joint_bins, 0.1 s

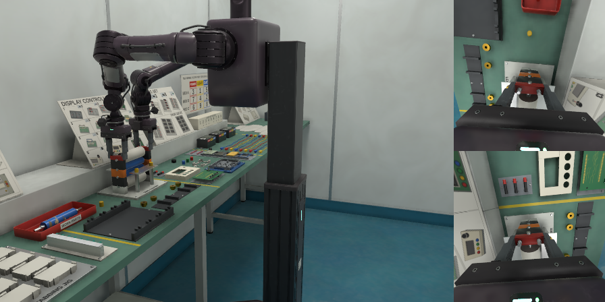R joints 93 20 -116 78 -66 8 60, 535 -109 162, 0 0 -100, -100 1 0, 57. L joints 93 13 -116 75 -66 9 62, 536 68 161, 0 0 -100, 100 0 0, 57. Torso joints 853. Base. Camera -420 1302 525, 37 -90 -22, -93 -38 -1

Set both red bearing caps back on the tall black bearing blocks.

128 128 128 128 128 128 128 162 128 128 128 128 128 128 128 162 128 128 128 128
